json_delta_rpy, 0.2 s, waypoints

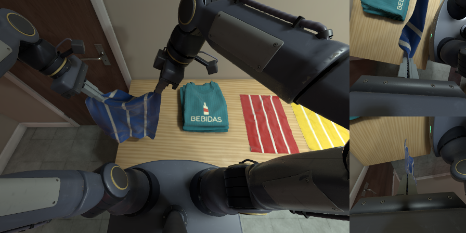R 328 47 1255, 0 43 -90, -100 8 4, 1. L 327 247 1217, 0 -39 -92, -99 -12 5, 3. Base. Head 0 60. Camera 38 1 1591, 50 0 -87, 0 -100 0

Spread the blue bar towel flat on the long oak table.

{"right": {"position": {"x": -6.2, "y": 0.6, "z": 9.5}, "rotation": {"roll": -0.1, "pitch": 1.5, "yaw": -4.0}, "grip": 0.00}, "left": {"position": {"x": -6.1, "y": -0.4, "z": 8.4}, "rotation": {"roll": 0.0, "pitch": 0.0, "yaw": -0.4}, "grip": 0.00}, "head": {"pan": 0.1, "tilt": 0.0}}
